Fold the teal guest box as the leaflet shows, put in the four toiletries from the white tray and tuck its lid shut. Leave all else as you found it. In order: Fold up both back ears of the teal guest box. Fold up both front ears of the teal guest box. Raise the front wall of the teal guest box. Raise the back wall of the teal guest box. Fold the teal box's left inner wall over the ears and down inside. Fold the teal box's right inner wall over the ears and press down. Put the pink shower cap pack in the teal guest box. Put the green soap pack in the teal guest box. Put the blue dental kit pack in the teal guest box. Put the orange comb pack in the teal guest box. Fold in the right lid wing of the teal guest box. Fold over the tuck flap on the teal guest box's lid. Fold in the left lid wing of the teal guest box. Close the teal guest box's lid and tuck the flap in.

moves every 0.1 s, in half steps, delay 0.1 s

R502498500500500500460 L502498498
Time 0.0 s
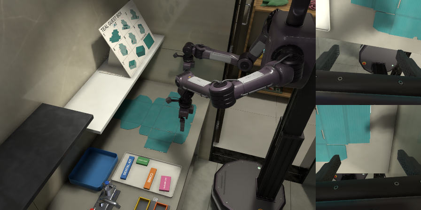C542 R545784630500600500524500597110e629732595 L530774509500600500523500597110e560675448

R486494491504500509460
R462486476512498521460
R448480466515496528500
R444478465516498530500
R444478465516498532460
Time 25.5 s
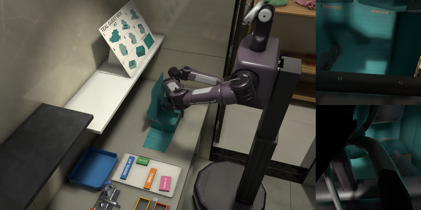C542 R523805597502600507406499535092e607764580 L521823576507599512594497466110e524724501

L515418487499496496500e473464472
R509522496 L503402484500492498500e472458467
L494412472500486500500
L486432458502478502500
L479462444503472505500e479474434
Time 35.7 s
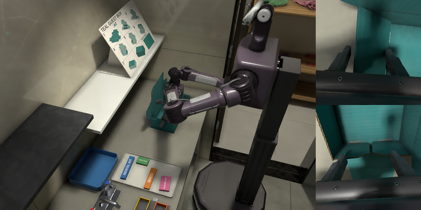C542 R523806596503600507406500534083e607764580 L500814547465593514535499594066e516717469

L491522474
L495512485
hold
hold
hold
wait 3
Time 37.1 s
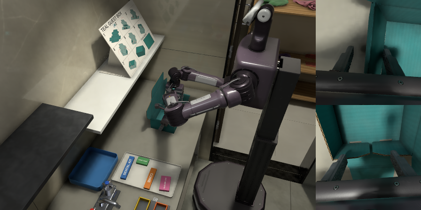C542 R523805596503600507406500534083e607764579 L500817544466593514535499594042e517718467

L495500495498500502460
L491500492498498502472
hold
hold
hold
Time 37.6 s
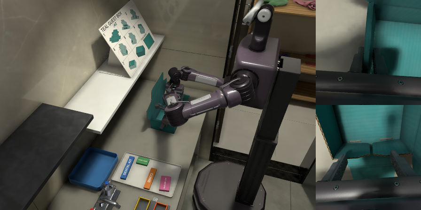C542 R523806596503600507406501535082e607764579 L499817543466593513534500594011e517718467

hold
hold
hold
hold
hold
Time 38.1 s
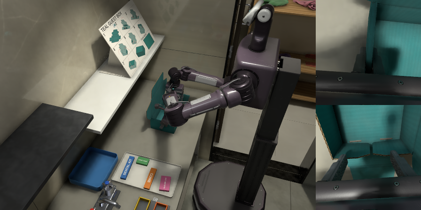C542 R523806596503600507406501535082e607764579 L499817543465593512535500594009e517718467

L501498504
L501498504502500500508
L501500504
L501506504
L501510504
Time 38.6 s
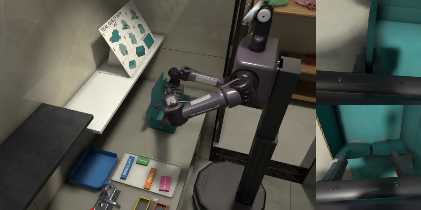C542 R523806596503600507406501535082e607764579 L499817543466593513535500594009e517718467

L501514504
L501520504
L501524504500500500508
L503526503
L503524503
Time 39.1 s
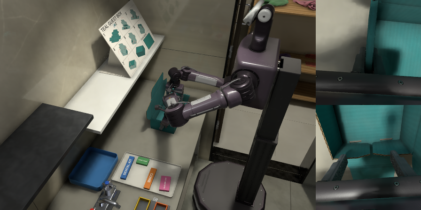C542 R523806596503600507406501535082e607764580 L498820543464593513535500594010e517719467

L503528503
L505530503e503510513
L505536503e503512513
R506520501500500500500 L503542503e506516511
L503544503
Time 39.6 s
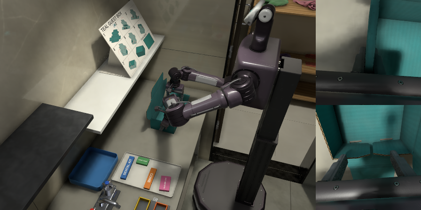C542 R523805596503600507406501535083e606764580 L499822543466593512534500594011e517720469

L502544502
L502546502
hold
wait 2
L502534502
L502518502
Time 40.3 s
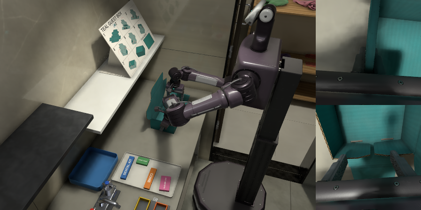C542 R523805596503600507406501535082e606764580 L499822543467593512534500594010e517720469

L501512504
L501512504
hold
L501512504
R505520503500500500460
R505496503500500500460
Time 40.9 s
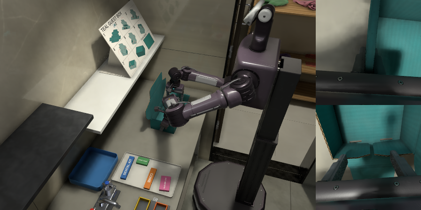C542 R523805596503600507406501535083e607764580 L499822543467594512534500594010e517720468

R505460505500500502460
R504446517506500511500
R510466537514500521460
R514488550518504529460
R515496554516508530460
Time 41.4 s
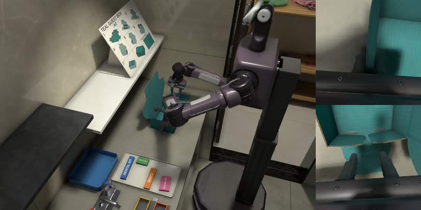C542 R525797603489598516408484535042e615766583 L499822543467594513535499594010e517720468

R514502550510514529460
R513506546505522526466
R512510539500528520500
R511512533496532518500
R510512529493534515500
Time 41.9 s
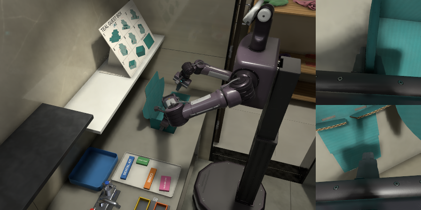C542 R528799615472593524424463553000e630766596 L499822543467594513535500594010e517720468

R511512527491534512500
R511512527491534512500
R511512525489534512500
R509512524490532510500
R509512524490532510500
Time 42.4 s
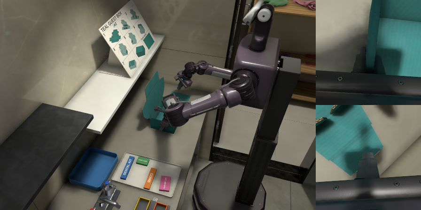C542 R531802622469592525450462578000e635765597 L499822543467594513535500594010e517720468

R511514525489534512500
R509514524491534512500
R509512524492534510500
R509514522490534510500
R508516522488532510500
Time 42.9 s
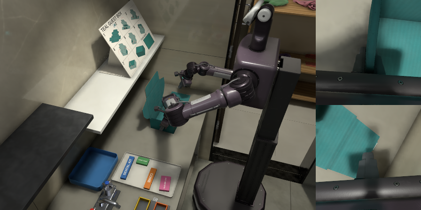C542 R533806629468591526482467593000e638765595 L499822543467594513535500594010e517720468

R507518524488532510500
R507520524488534510500
R505522524488534510500
R504524521486532507500
R504524521486532507500
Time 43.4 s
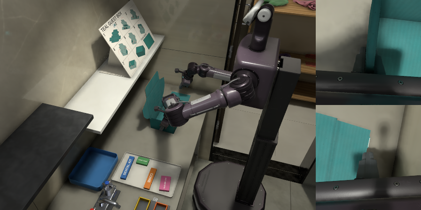C542 R535812636469592524518481596000e636766590 L499822543467594512535500594010e517720468

R504526521486534507500
R504524521486532507500
R501518515490524506500
R501508506
hold
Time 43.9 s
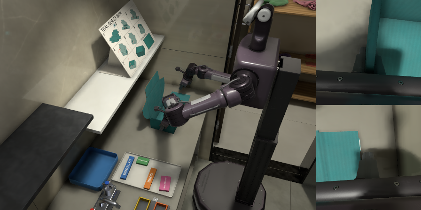C542 R535817640469592523538490592000e632767586 L499822543467594512535500594010e517720468

R502498500500500500500
hold
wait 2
R500500500
R498502500
hold
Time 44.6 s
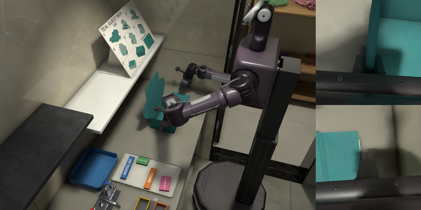C542 R535817640469592523538490592000e632767586 L499822543467594512535500594010e517720468

hold
R500498500
hold
Re503498515
Re508496528
Re511496535
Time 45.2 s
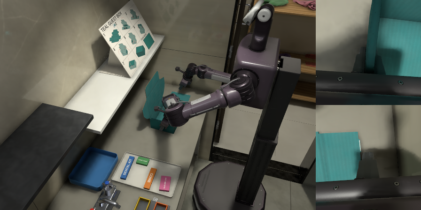C542 R535817640469592523538490592000e633766589 L499822544467594513535500594010e517720468

Re509494537
R504508501e509494533
R509524496500504502500e514494521
R512534492
R508528493500502500500
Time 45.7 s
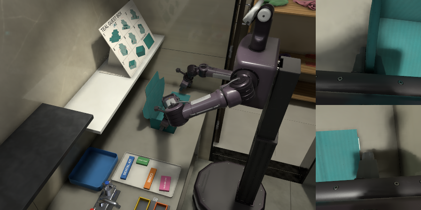C542 R536822639469592524540490591000e638765596 L499822544467594513535500594010e517720468

R500516492
R493506484
R492502480
R493496484
R496486489498498500500
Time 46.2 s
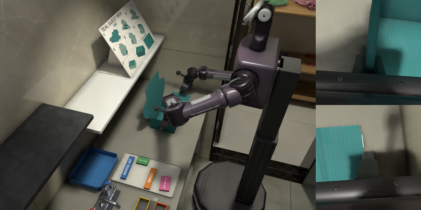C542 R536823637470592524541489591000e638765597 L499822544467594513535500594010e517720468

R494476489496498501500
R493470484493496503500
R492462480489494504500
R489458475487494505500
R486460468484494507500
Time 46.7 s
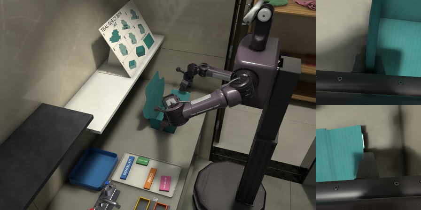C542 R535814635467593518538496592000e634767588 L499822544467594512535500594010e517720468

R486468462484492509500 L502514500501500504500
R483480455482492508500
R480492451482492506500
R479504444485492505500
R481508453489494504500
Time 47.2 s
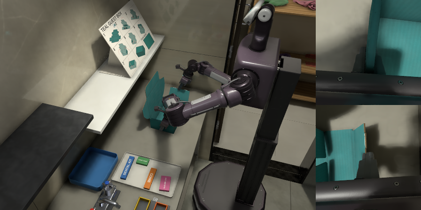C542 R530809625461592502532512594000e622767573 L499822543467594512535500594010e517720468

R483514455
R487528465
R497548485
R501540496502500498500
R497498493507502497500
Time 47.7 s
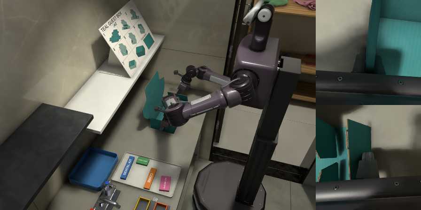C542 R528816618460592500531513594000e627767576 L499822544467594512535500594010e517720468

R494466482511506496500
R489450473513506495500
R486450462513506495500
R481454453511506496500
R483464457507502497500
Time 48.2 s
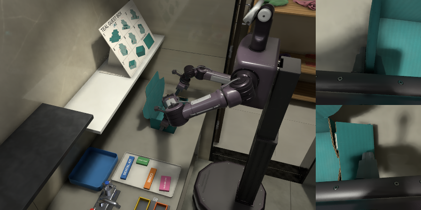C542 R525805610465593513536501593000e631767587 L499822544467593512535500594010e517720468

R491482476
hold
R500500500
hold
R499498496500500500540
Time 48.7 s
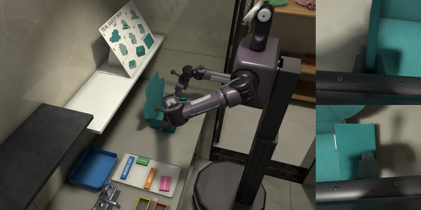C542 R524803607465593514536500593000e631767589 L499822544467593512535500594010e517720468

R496494489500500500540
R494492482500500500540
R494494480500500500540
R494496482500500500540
R493498484500500500540
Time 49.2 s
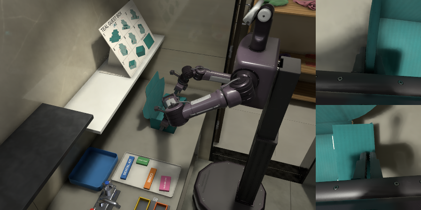C542 R522801603465593514536499593020e629766590 L499822544467593512535500594010e517720468

R495500485498500500540
R495502485496500501532
R495504487496498501500
R494504489498498502500
R496508489495498503500
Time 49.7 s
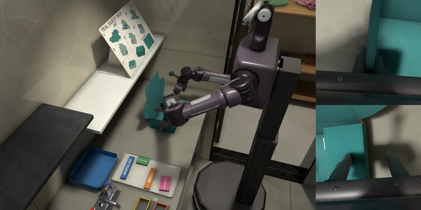C542 R520802599465593512536502593066e628767589 L499822544467593512535500594010e517720468

R496512491493498503500
R495516487493496503500
R492514480495498503500
R489510473496498501500
R488506471
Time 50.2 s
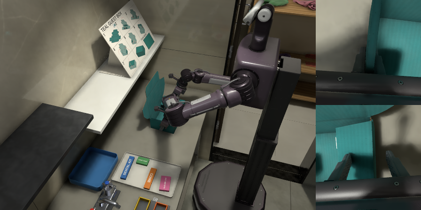C542 R518805594462592506533508594066e628767585 L499822544467593512535500594010e517720468

R491508476502500498500
R496518489507502497500
R500526500509504498500
R503530503509506496500
R506530510507504495500
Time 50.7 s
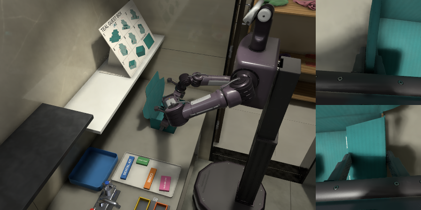C542 R517810591465593512536502593067e626766594 L499822544467593512535500594010e517720468

R510528521504502499500
R511526525
R513524527
R509520522
R506510511
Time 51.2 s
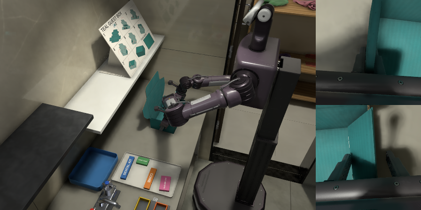C542 R520817597465593514537500593067e629766596 L499822544467593512535500594010e517720468

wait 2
R502500500500500500460
R502500500500500500460
R500500502500500500460
hold
R502500502500500500460
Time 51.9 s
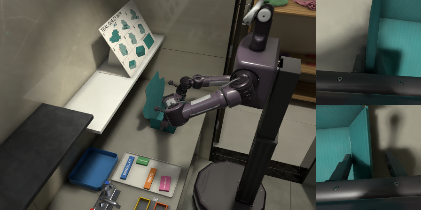C542 R519817596465593513537501593049e629766595 L499822544467593513535499594010e517720469

R503498505502500498460
R503498507502500498465
hold
hold
hold
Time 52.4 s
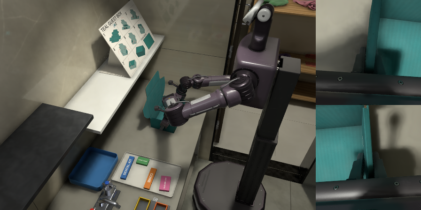C542 R520817598466593514537500593009e629766596 L499822545467593513535499594010e517720468

hold
hold
hold
hold
hold
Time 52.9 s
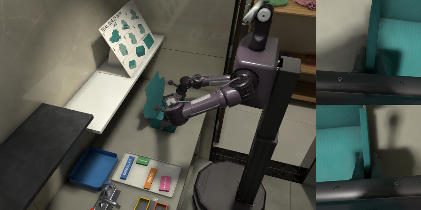C542 R520817598466593515537499593008e629765596 L499822545467593513535499594010e517720469

hold
R498502491498500502508
R498506491
R500510492
R500516492
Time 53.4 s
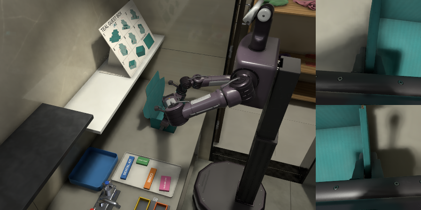C542 R520818598466593514537500593008e629766596 L499822544467593513535499594010e517720469

R500522492
R500526492500498500500
R500528492
R500528492
R500532492
